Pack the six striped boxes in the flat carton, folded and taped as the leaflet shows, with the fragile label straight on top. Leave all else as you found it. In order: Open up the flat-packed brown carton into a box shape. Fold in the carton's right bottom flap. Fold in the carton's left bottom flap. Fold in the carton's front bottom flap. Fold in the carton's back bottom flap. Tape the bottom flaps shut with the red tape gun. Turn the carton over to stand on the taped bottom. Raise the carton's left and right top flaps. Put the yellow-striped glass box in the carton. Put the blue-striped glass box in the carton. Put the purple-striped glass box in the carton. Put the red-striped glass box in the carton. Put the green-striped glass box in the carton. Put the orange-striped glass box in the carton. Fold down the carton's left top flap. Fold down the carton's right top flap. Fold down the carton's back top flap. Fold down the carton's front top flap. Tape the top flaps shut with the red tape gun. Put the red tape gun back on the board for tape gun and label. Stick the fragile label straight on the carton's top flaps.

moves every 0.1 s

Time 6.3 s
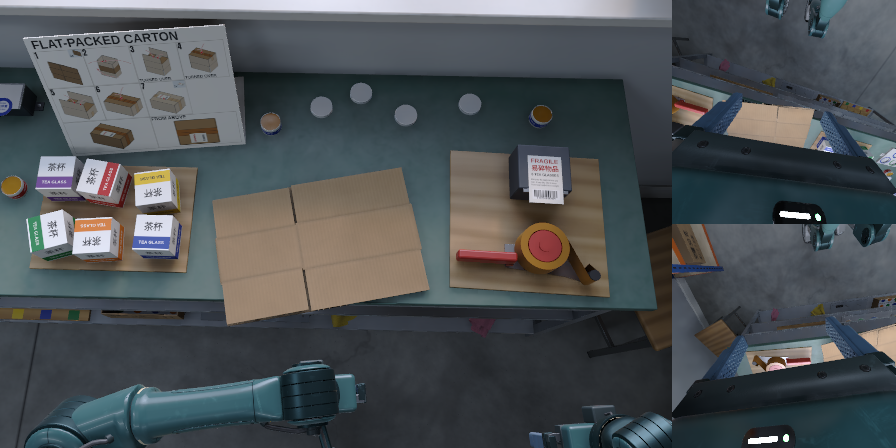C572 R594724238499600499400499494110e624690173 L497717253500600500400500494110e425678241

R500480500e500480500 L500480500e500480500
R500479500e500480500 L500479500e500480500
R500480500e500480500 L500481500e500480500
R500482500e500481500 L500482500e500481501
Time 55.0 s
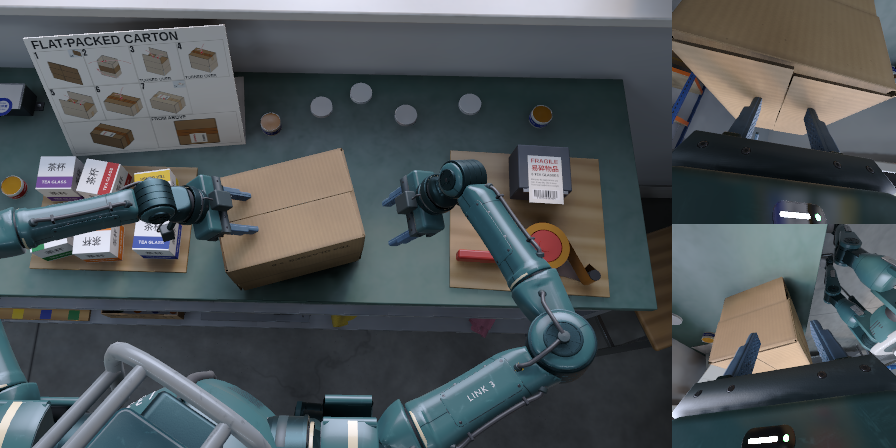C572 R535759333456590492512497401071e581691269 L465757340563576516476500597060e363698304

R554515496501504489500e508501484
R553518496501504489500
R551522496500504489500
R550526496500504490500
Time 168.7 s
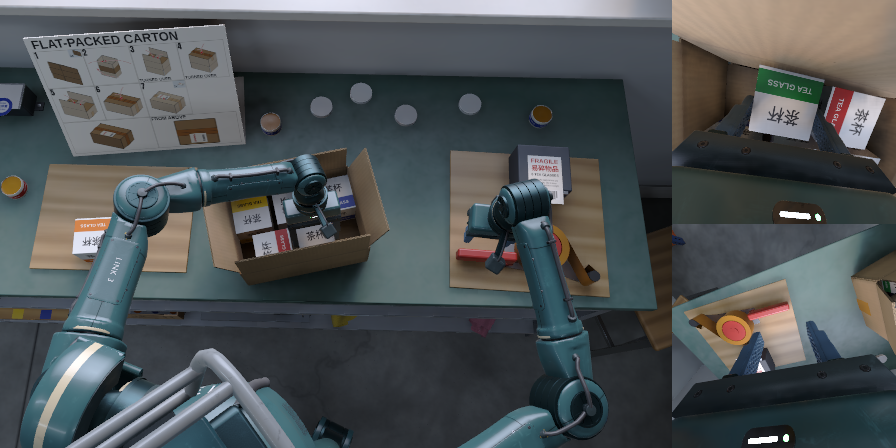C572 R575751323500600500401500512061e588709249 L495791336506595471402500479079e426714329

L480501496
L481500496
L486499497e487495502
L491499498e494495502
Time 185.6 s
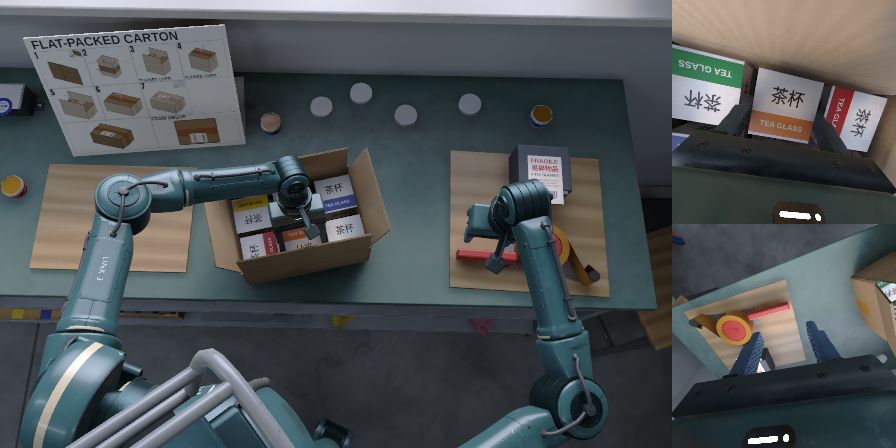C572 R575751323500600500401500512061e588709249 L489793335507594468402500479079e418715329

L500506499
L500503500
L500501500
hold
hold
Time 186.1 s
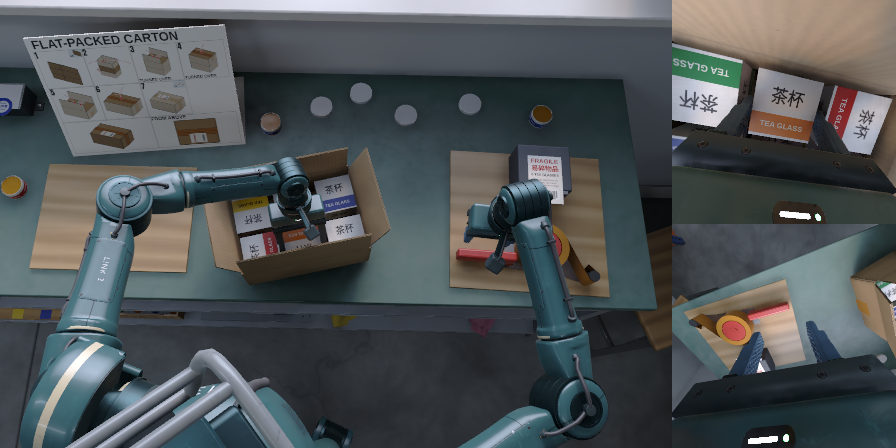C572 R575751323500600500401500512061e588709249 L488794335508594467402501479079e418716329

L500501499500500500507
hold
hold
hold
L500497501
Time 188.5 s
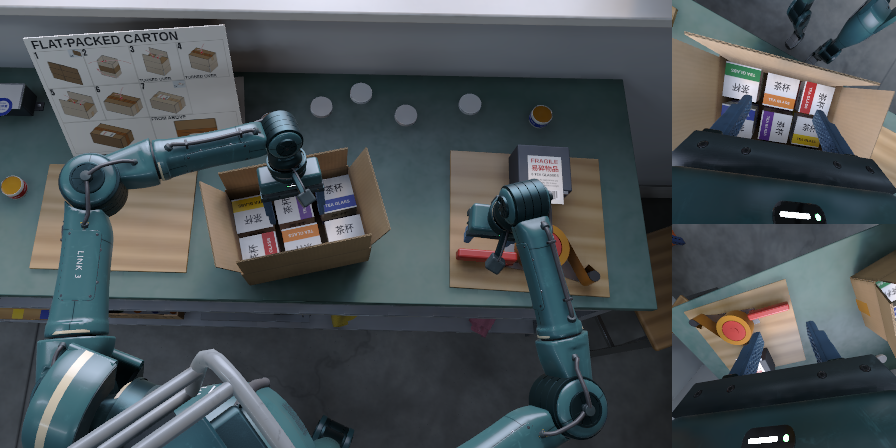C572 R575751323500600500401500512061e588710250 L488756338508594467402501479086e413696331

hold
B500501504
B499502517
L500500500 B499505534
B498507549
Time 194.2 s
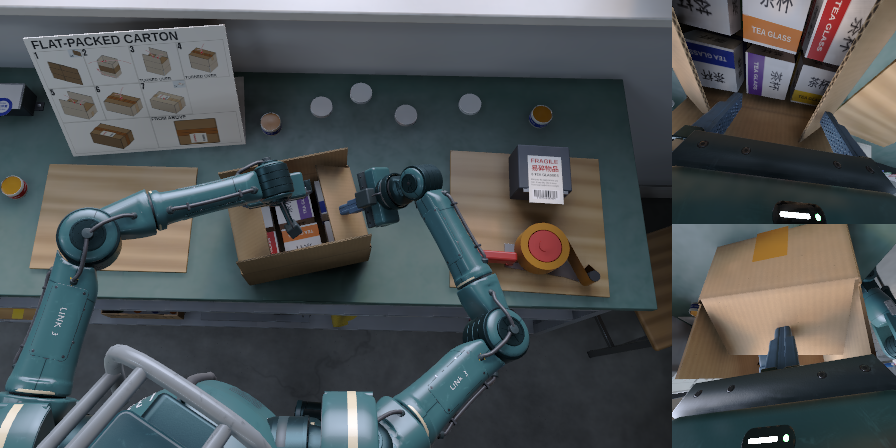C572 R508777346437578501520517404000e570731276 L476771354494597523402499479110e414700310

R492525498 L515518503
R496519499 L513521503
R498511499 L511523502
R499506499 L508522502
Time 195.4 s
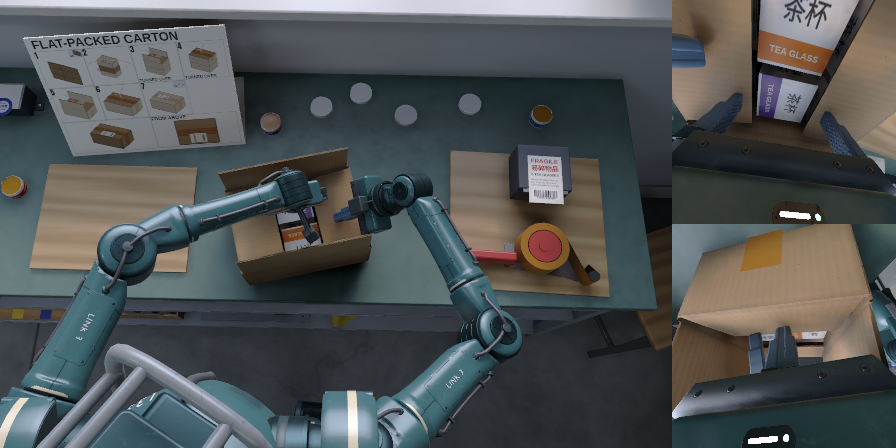C572 R506783345437578499521515403000e569734276 L483785355494597523402500479110e424710307

R510471497493500500500
R512460495490500500500e506481505
R510454489490500501500e509479502
R506455483492499502500e511482496
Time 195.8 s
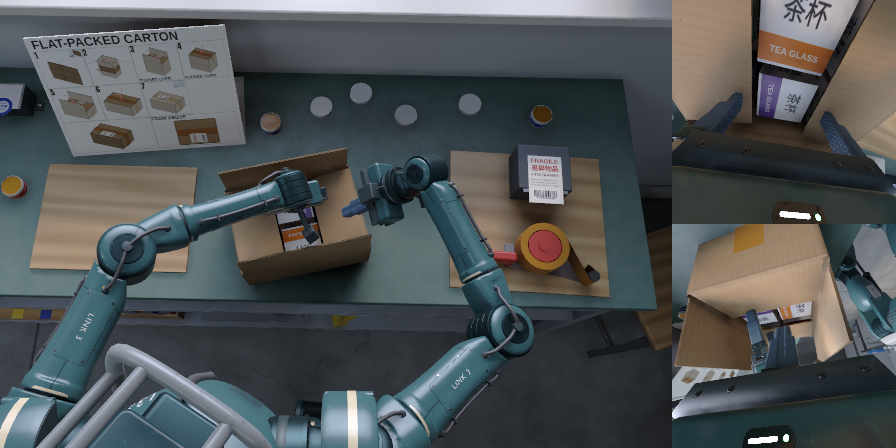C572 R510766341437577489520503402000e572727277 L483785355495597523402500479110e423710307

R499459475495499502500
R493466468497500502500
R489482462
R486496460
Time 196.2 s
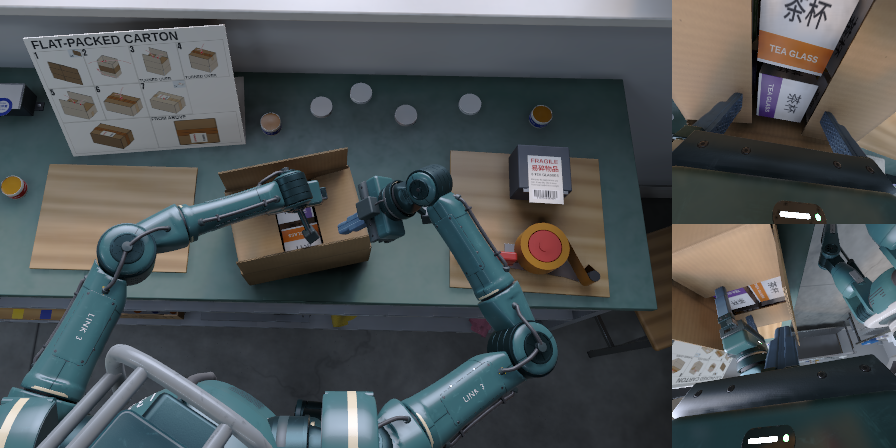C572 R507755327435575487520500402000e578722270 L483785355495597524402500479110e423710307

R485510464
R487519474500499501500
R490523493
R492522510
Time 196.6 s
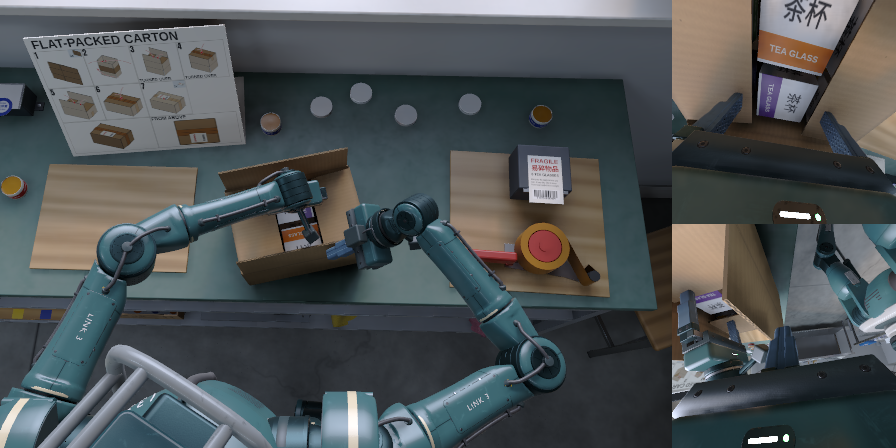C572 R502762319435575486521500402000e581723264 L483785355495597524402500479110e423710307

R494517523
R495513528e485509521
R495516529500501500500e484508521
R495524529e483510520
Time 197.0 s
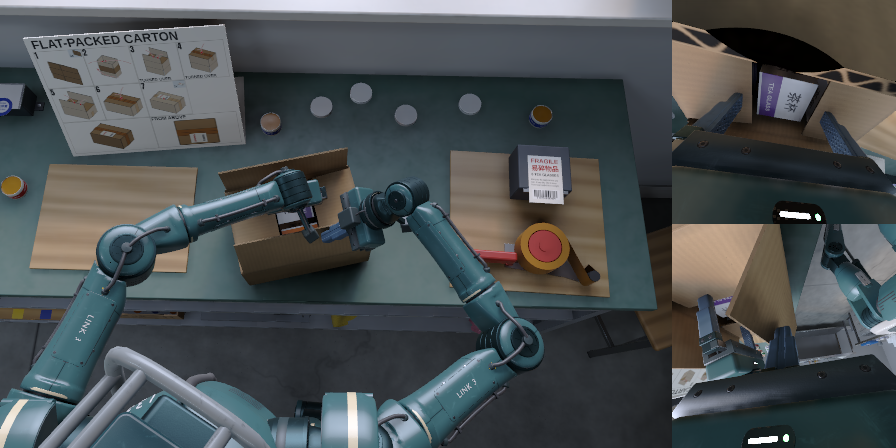C572 R499766328435574486521500402000e575727272 L483785355495597524402500479109e423710307

R496530524
R497532518
R499532511
R500530506
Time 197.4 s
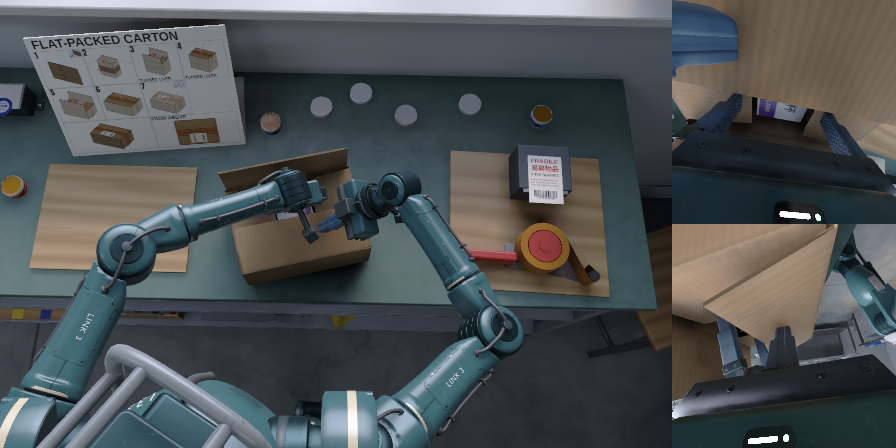C572 R498777337434574487521501402000e569732277 L483785355495597524402500479110e423710307

R501524502
R501517500
hold
hold
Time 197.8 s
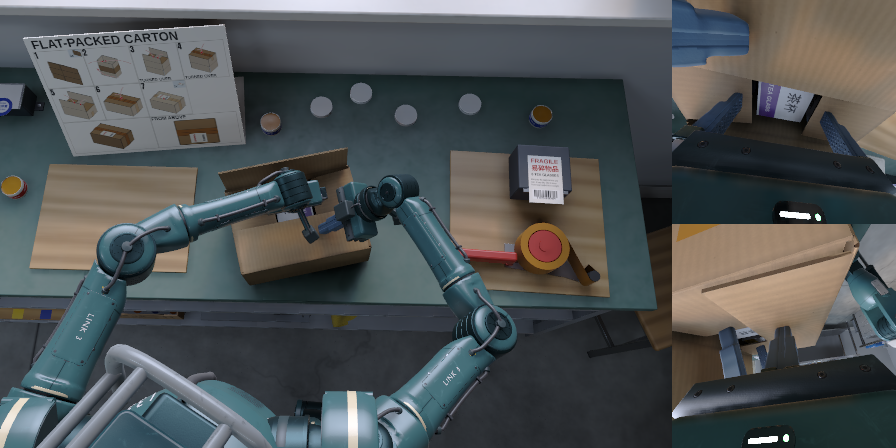C572 R497783338434574487520501402000e567734277 L483785355495597524402500479110e423710307

L500502500
hold
L500501500500501500460
L500495500500501500460e498492501
L500486500500500500460
L499475501500501500461
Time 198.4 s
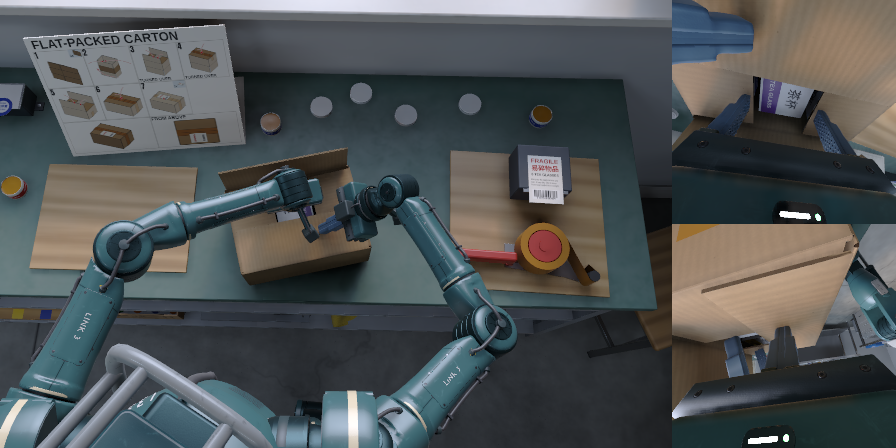C572 R497783338434574487520501402000e567734277 L484781355495597524402500479086e423707308

L498466502500503499500
L496465503501507499500
L495470503502510498500
L493476504504513498500
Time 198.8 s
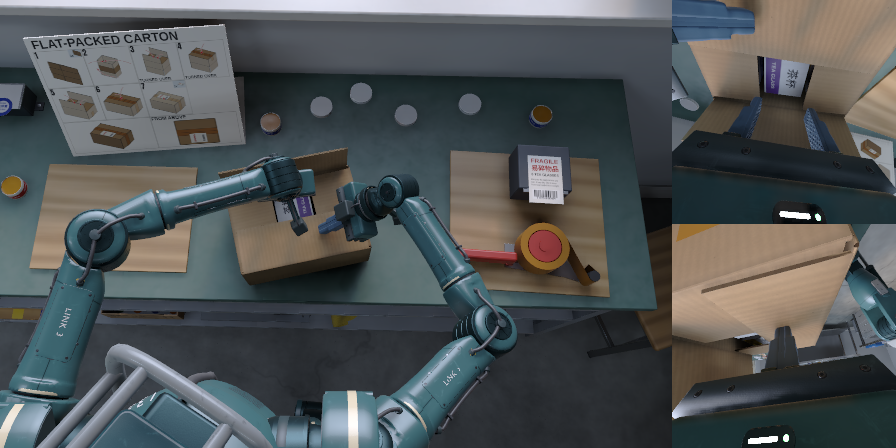C572 R497783338434574487520501402000e567734277 L482767356500596527400503491060e416699310

L493480505504516497500e475484504
L493483505504517497500e476486503
L493484505504517497500
L494483505504517497500
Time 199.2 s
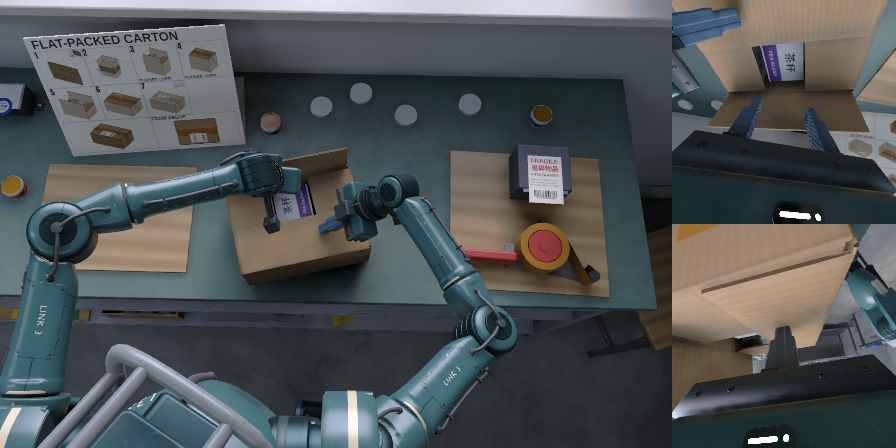C572 R497783338434574487520501402000e567734277 L479759358512594532402507517060e406694311

L493482505504517497500
L493483504504517497500
L493484504504517497500
L494487504504517497500
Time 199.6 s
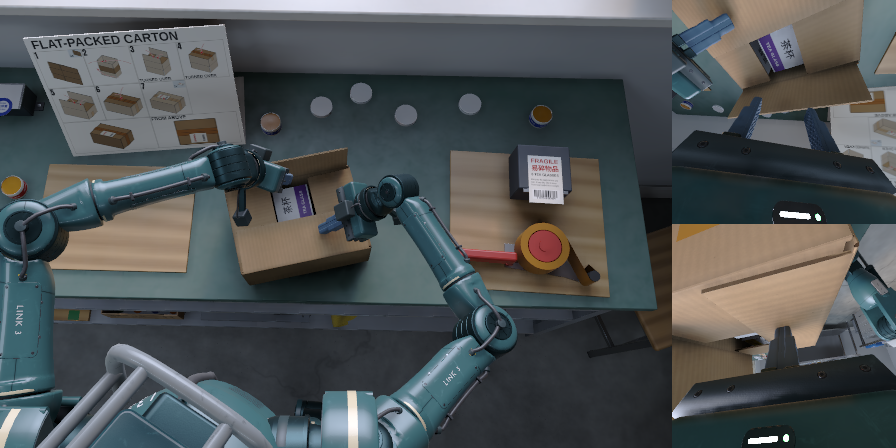C572 R497783338434574487520501402000e567734277 L476751359525591534409509541060e395691311

L494492504504517497500
L493497504504517497500e479503498
L493501503504517497500e481504498
L493504504504517497500
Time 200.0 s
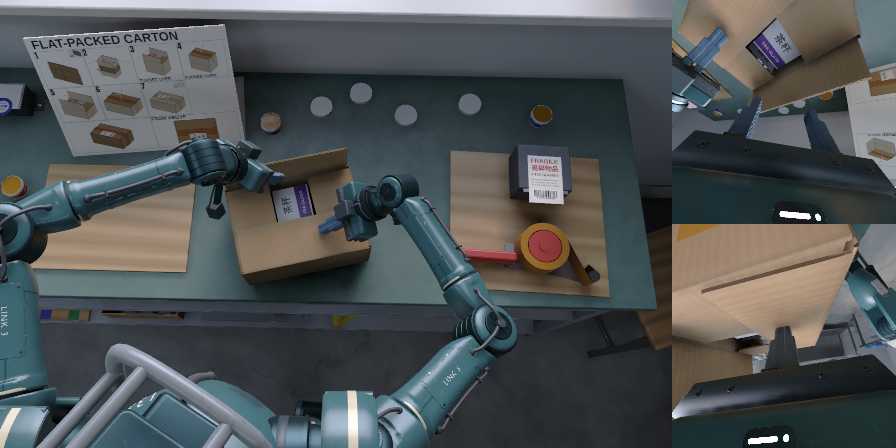C572 R497783338434574487520501402000e567734277 L473750361537587532423509564060e386693310

L493505503504517497500
L493504504505517497500
L493503503505517497500
L493504503504517497500
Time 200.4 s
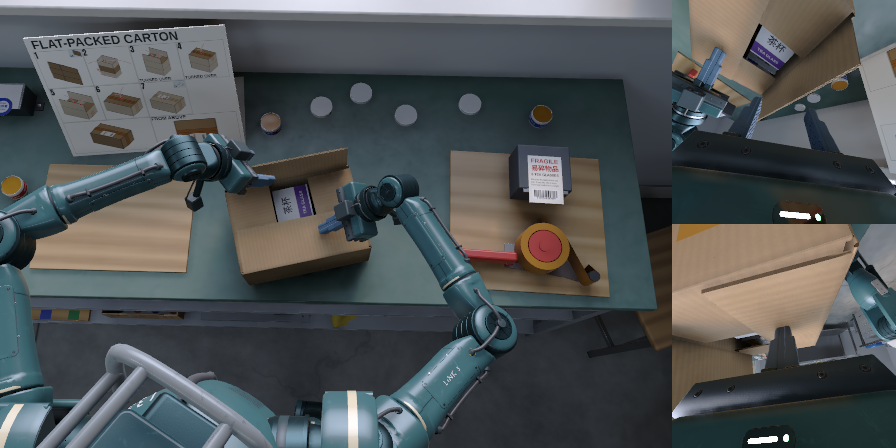C572 R497783338434574487520501402000e567734277 L469752362549583528442507581060e379698309

L493504503504518497500
L493504503504518496500
L493504503504517496500
L494506503504516497500
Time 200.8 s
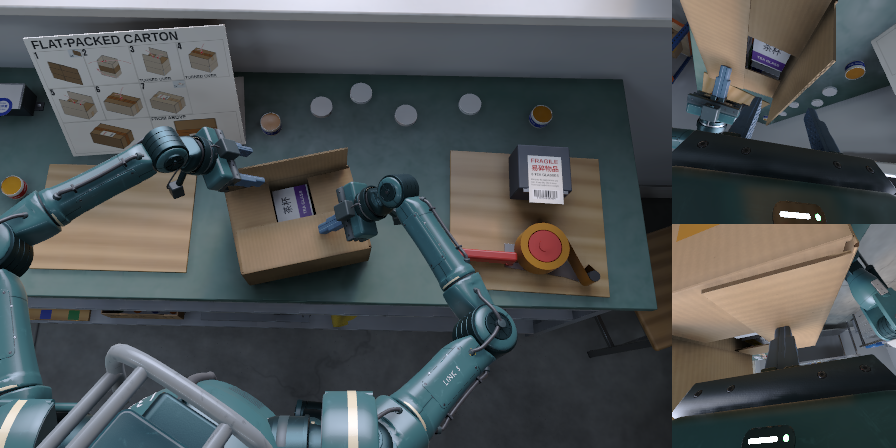C572 R497783338434574487520501402000e567734277 L466753364559579519464504593060e375705308

L494510502504515498500
L495518500503512498500e498514498
L497525499502508499500
L499524499
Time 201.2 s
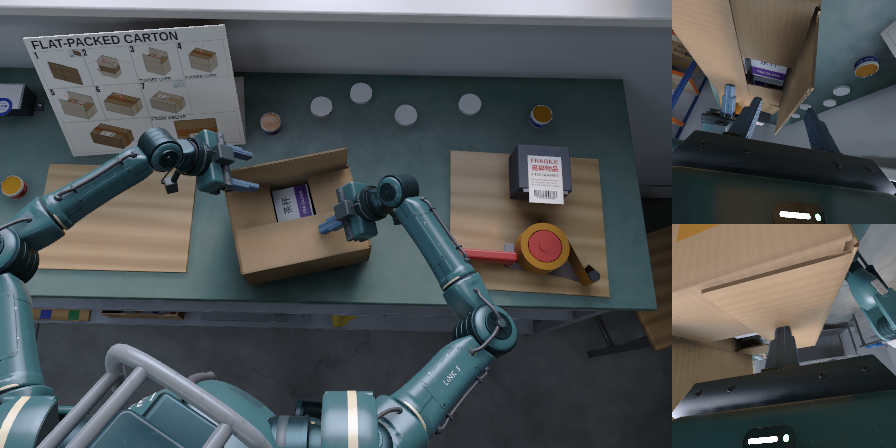C572 R497783338434574487520501402000e567734277 L464761364563577513479501598060e374711307

L501519499501501500500
L501510500
hold
hold
L500501500
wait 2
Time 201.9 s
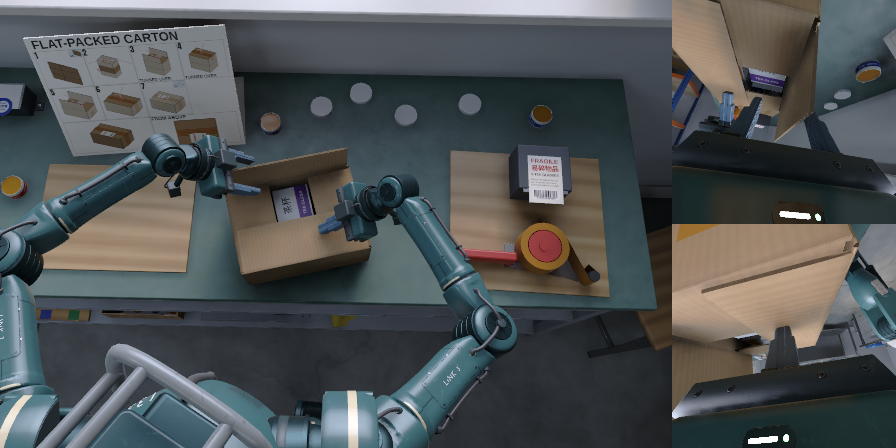C572 R497783338434574487520501402000e567734277 L464765364563577514479500598060e374714307

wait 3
L502500496
L503501490
L504502481
L505505475
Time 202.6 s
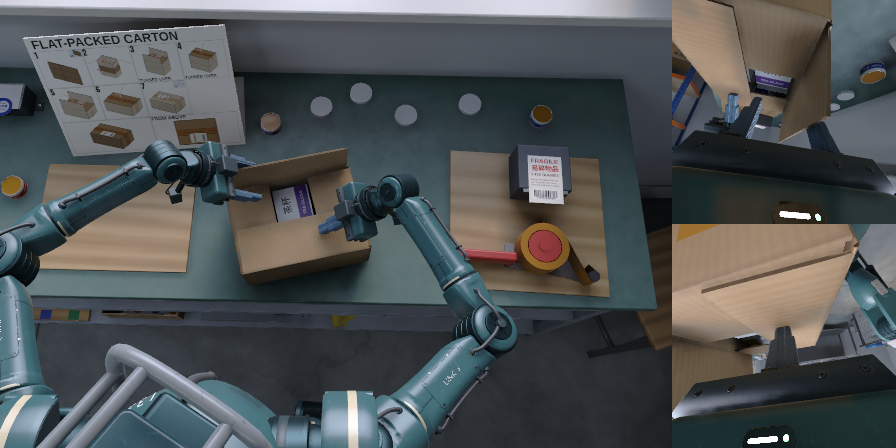C572 R497783338434574487521501402000e567734277 L465765359563577514479500598061e372714306

L506510472e491498497
L506517470e493501497
L506525471e496507497
L505531475e500511498
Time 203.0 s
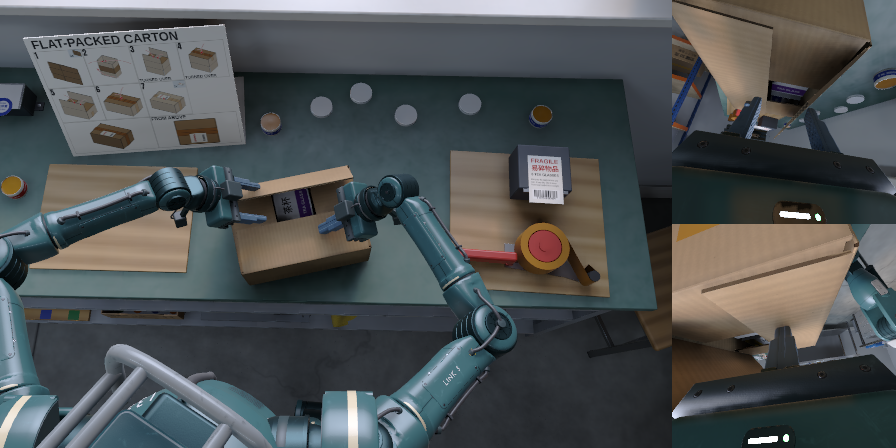C572 R497783338434574487521501402000e567734278 L467769350563576515479498598061e369714304

L504532482
L503530488
L501522493
L501516495
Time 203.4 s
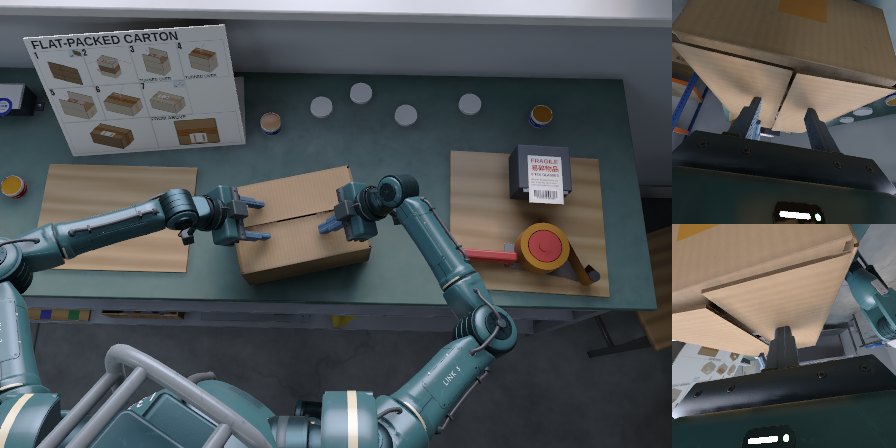C572 R497783338434574487520501402000e567734277 L469780344563576515479499598061e369719304

hold
hold
R502497498499500499540
R503490498499500499540
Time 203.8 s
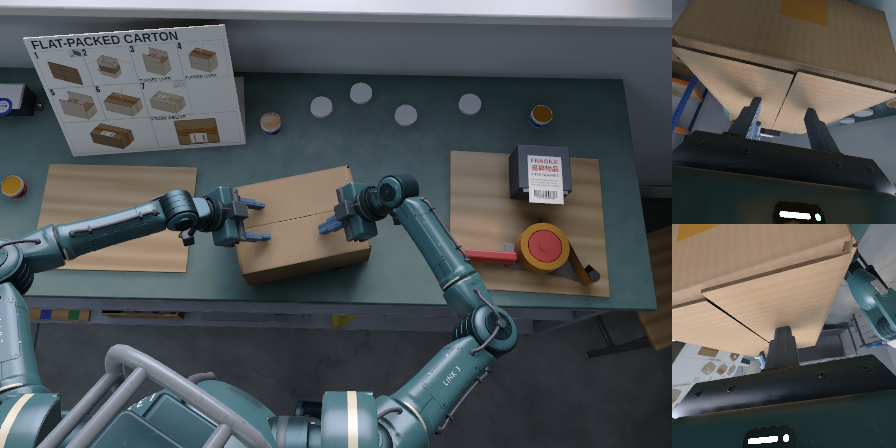C572 R498782337435574486520500402003e567734277 L469780344564576515479499598061e369719304

R510482499500501498540 L501507498
R520481498500501496540 L501506498
R535490497500502493540
R546501496500504491540
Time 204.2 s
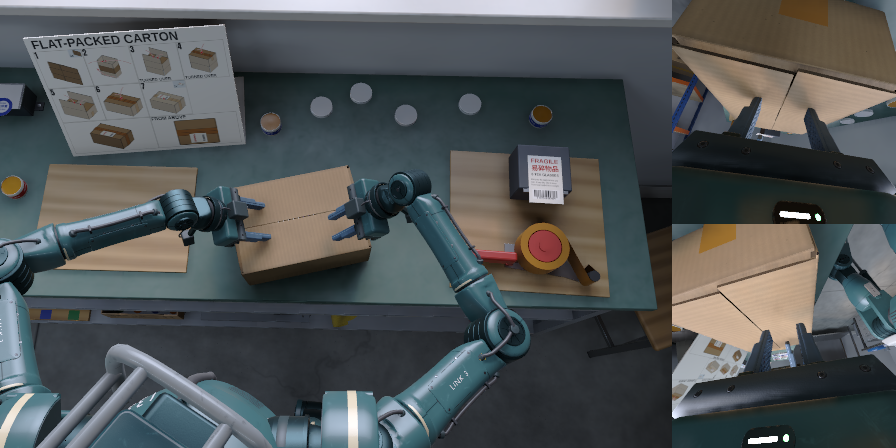C572 R506776336439578488519499402039e572729275 L469780344563576514479499598061e369719304

R552508495500505489500e518485483
R554510495501504488500e516485483
R555510495501504488500e514487483
R556511494500504488500e512489484
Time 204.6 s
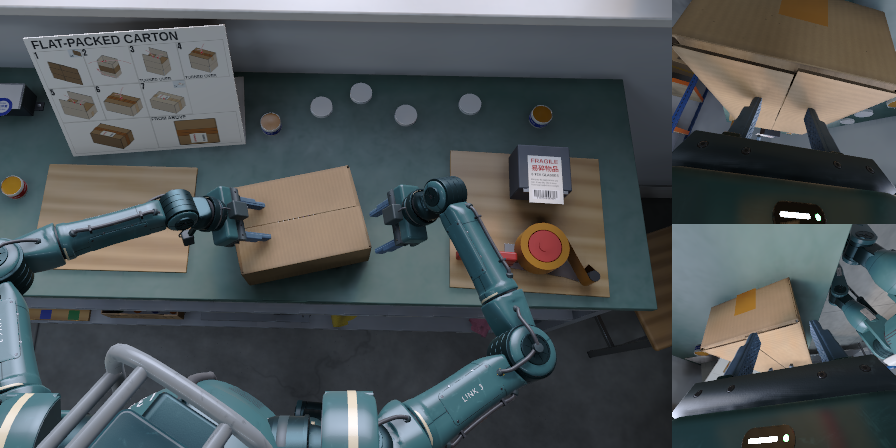C572 R529780334452588493512498401070e579723267 L469780344563576514479499598061e369719304

R556511494500504489500e511490485
R555510495501504489500
R555510495501505488500
R556510495500505488500
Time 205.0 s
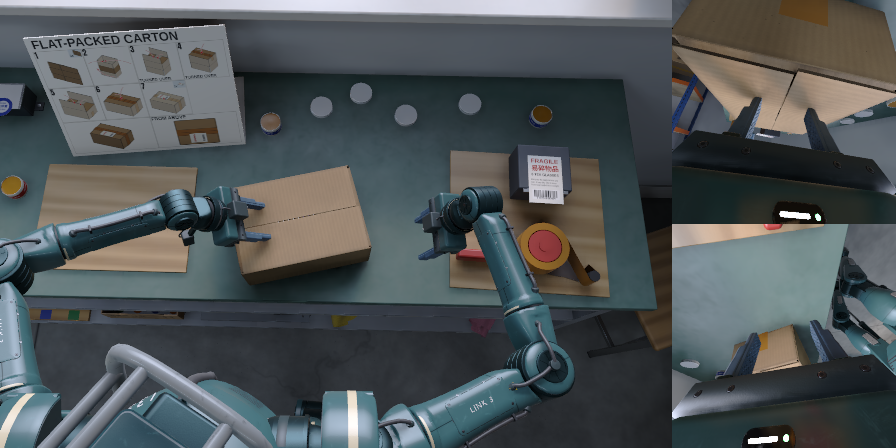C572 R553784332467594496505498400070e583720261 L469780344563576514479499598061e369719304

R556510495500504488500
R556510494501504488500
R556509494501505488500
R556509494501505488500
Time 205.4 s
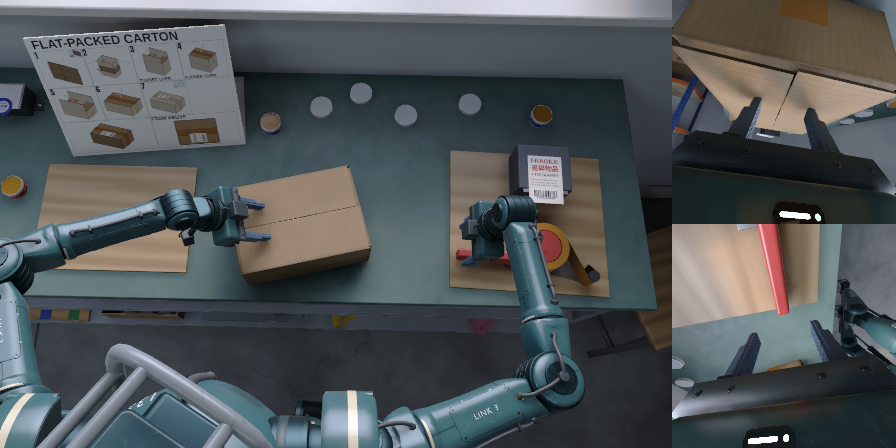C572 R574788330481598498499498400070e585718256 L469780344563576514479499598060e369719304

R553508495500504489500
R548508495500504490500
R536506497500503492500
R524504497500502494500
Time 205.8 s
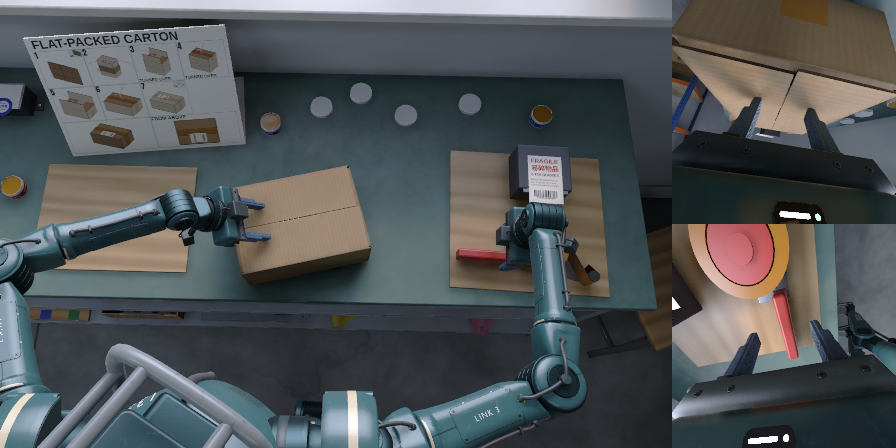C572 R597791328497600500492499400070e586717256 L469780344563576514479499598060e369719304

R512502499
hold
hold
hold
hold
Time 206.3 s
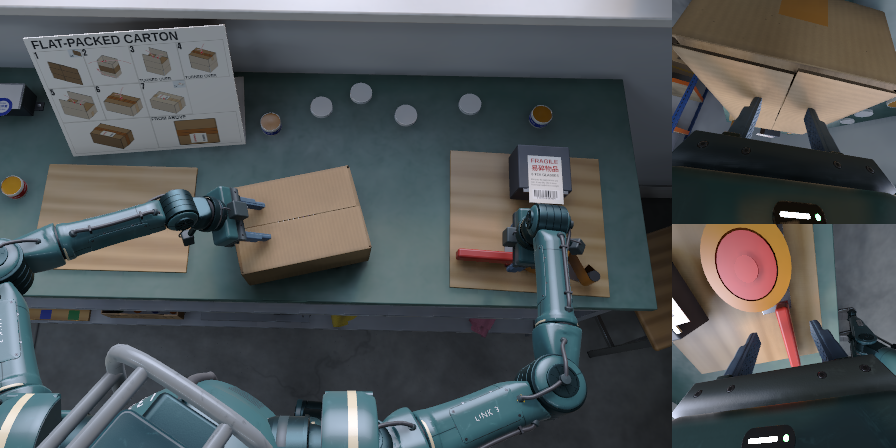C572 R599791327500600500491500400070e586717256 L469780344563576514479499598060e369719304

hold
R500501501
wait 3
R500506501500500500475
R500512501e498501503
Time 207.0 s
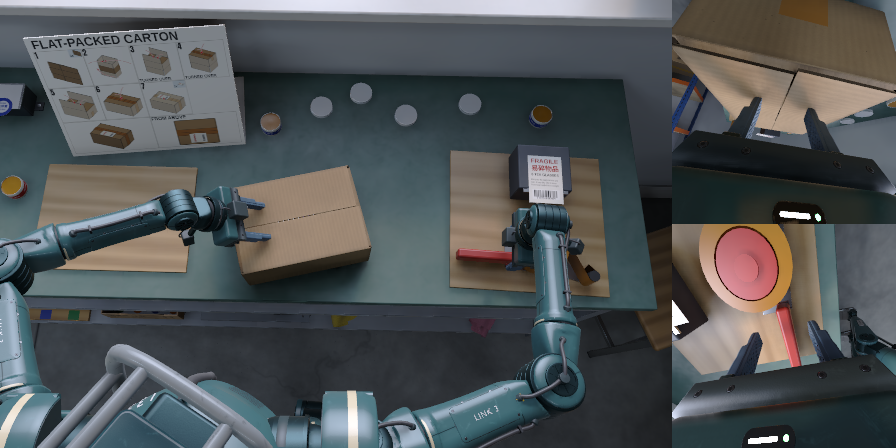C572 R599793328500600500491500400060e585718256 L469780344563576514479499598060e369719304

R500519500e498502505
R499523501e496508505
R499526500e495511505
R500525500
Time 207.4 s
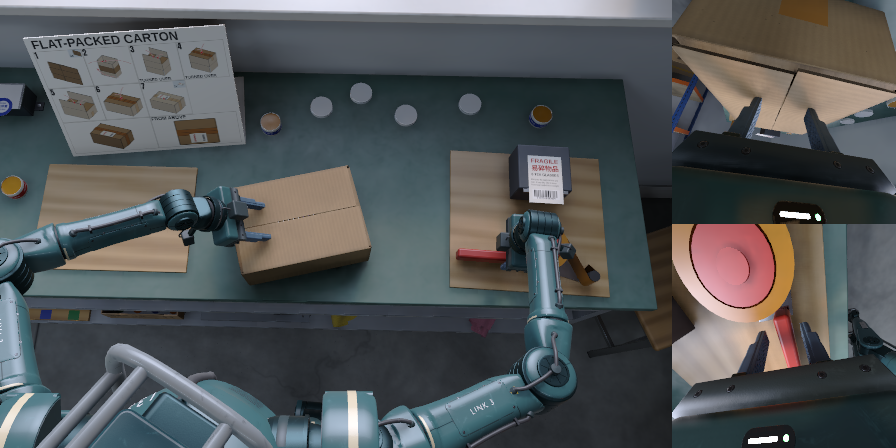C572 R599803327500600500492500400045e584721258 L469780344563576514479499598060e369719304

R501521500
R500517500
R500511501
R500507500
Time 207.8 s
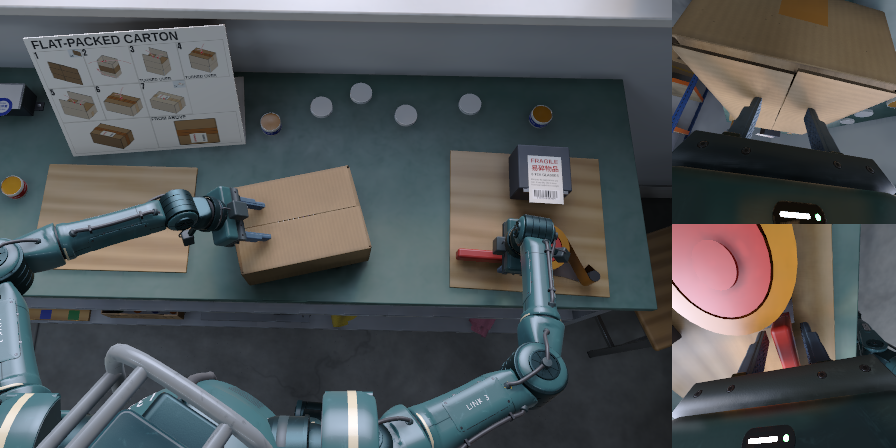C572 R599809328500600500492500400045e582724260 L469780344563576514479499598060e369719304

hold
hold
hold
R501501501500500500460
R501501501500500500460
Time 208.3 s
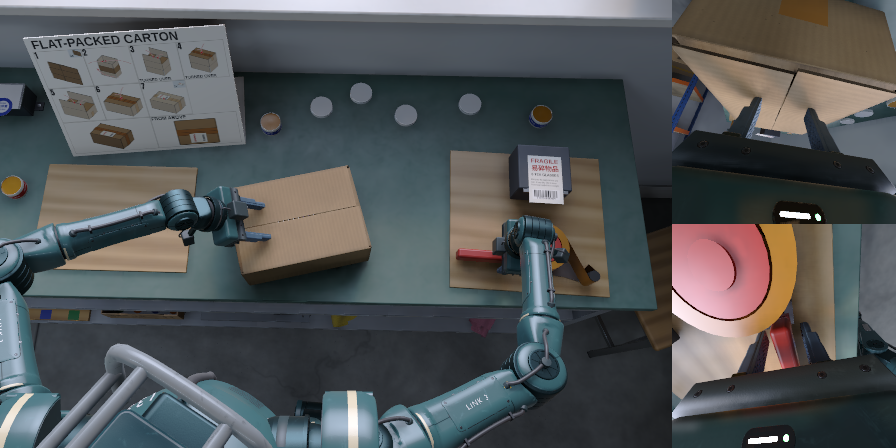C572 R599809327500600500492500400044e582724261 L469780344563576514479499598060e369719304

R500500501500500500460
R500500500500500500466
hold
hold
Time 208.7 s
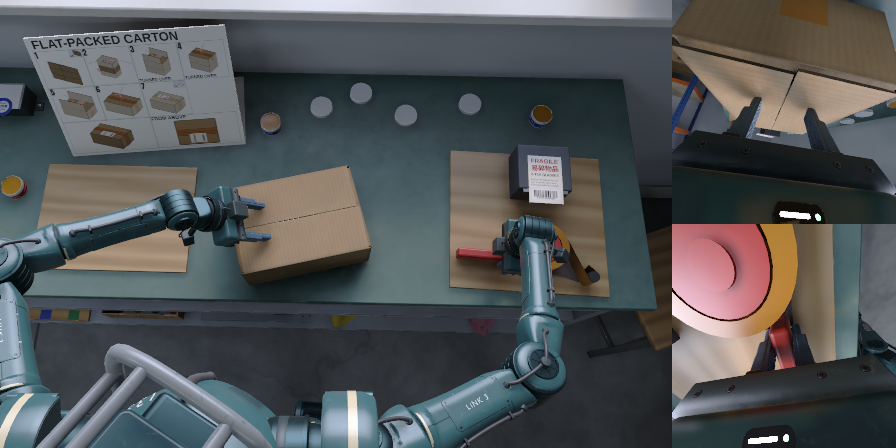C572 R599809327500600500492500400022e582724261 L469780344563576514479499598060e369719304

R500496501
R500488501
R500477501502501500500
R498468502502503501500
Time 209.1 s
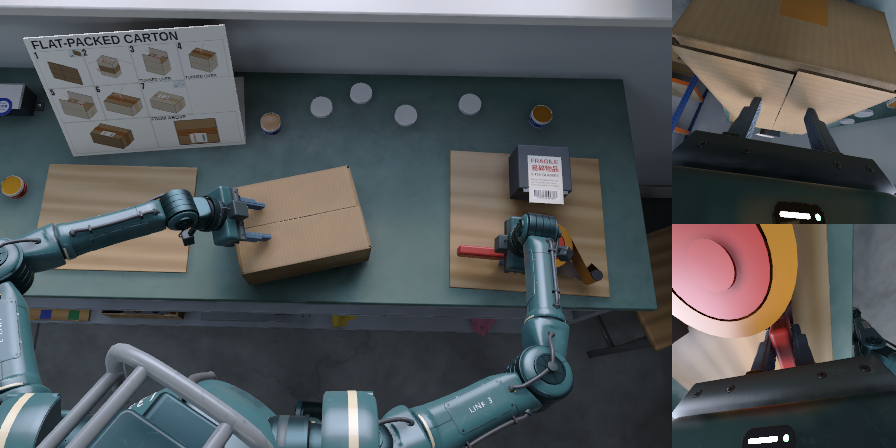C572 R599803327499600501491501400022e583722259 L469780344563576514479499598060e369719304

R495465505504506503500
R492470508506510505500
R490478509508512506500
R488482510509513507500
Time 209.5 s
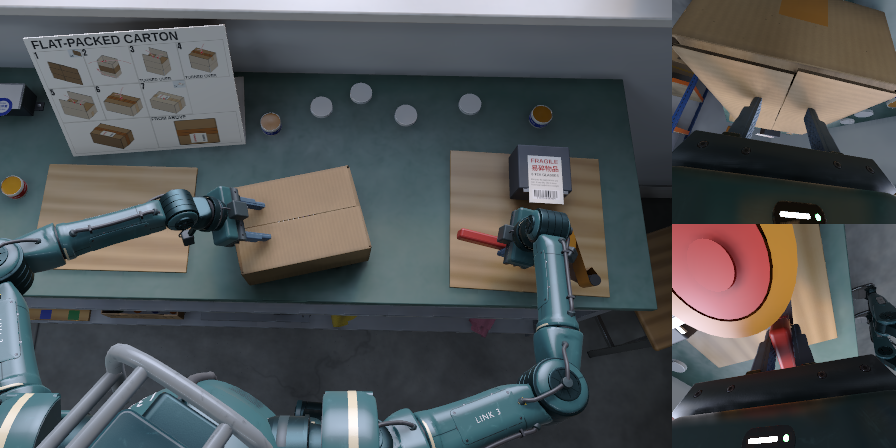C572 R595792331491599511475508404022e586717254 L469780344563576514479499598060e369719304

R488482511509514508500
R488482511509515508500
R488483511509515507500
R489483510509515506500
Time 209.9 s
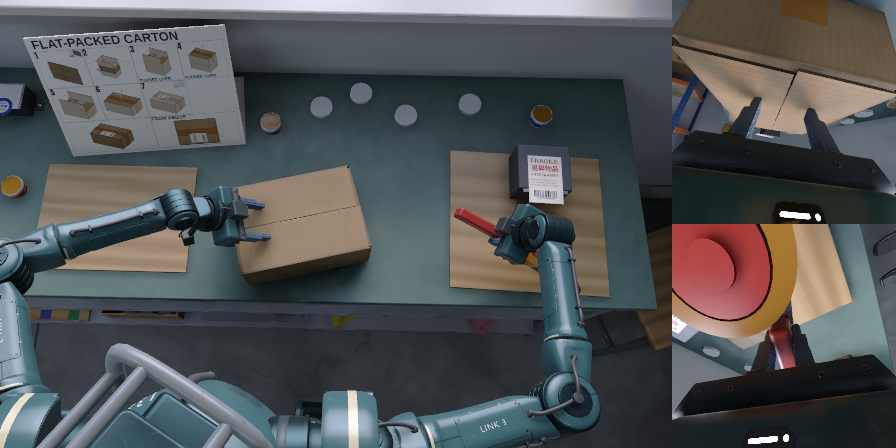C572 R589785335483595527453516413022e588714249 L469780344563576514479499598060e369719304

R490484510509515505500
R490483510509515505500
R490483510509515504500
R490484509509516504500
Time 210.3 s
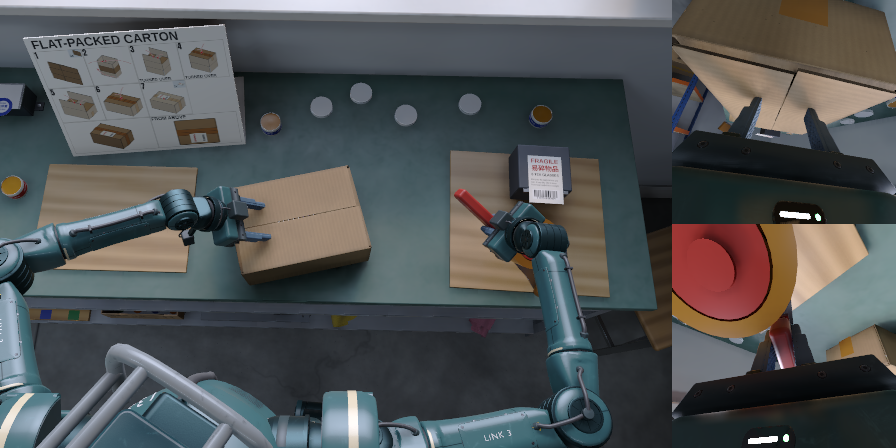C572 R585778339484589543433522429022e590710244 L469780344563576514479499598060e369719304

R490484508509516504500
R490483508509515504500
R490484509509515504500
R489484509510515504500
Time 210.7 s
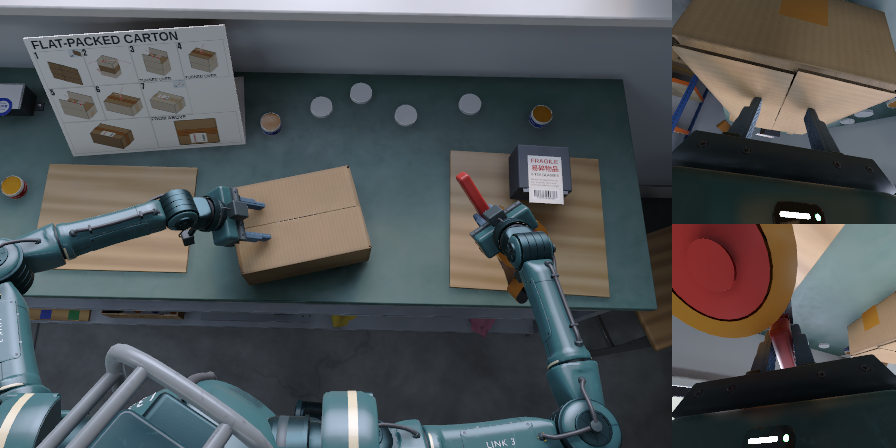C572 R580772343490581558417526451022e591706239 L469780344563576514479499598060e369719304

R489485508510515503500
R488485508510515502500
R486485509511515502500
R485486509511515503500
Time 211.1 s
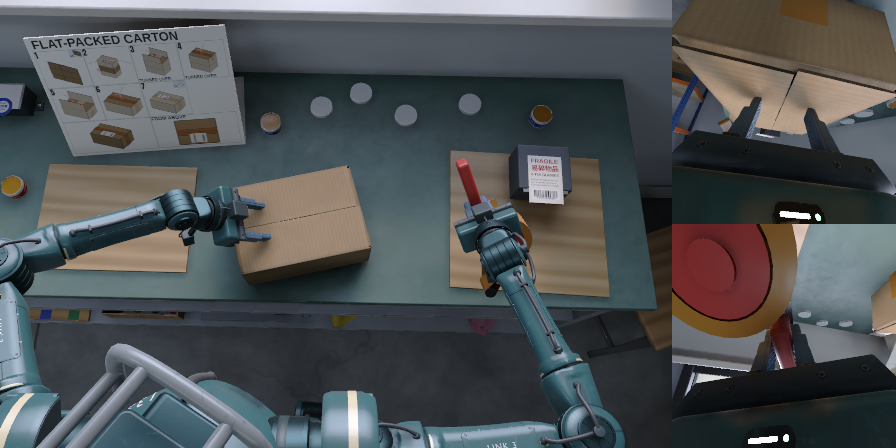C572 R575766347502570572407528475022e591704237 L469780344563576514479499598060e369719304

R486486508511515503500
R486486509512514502500
R484486509513513502500
R481487510514511503500
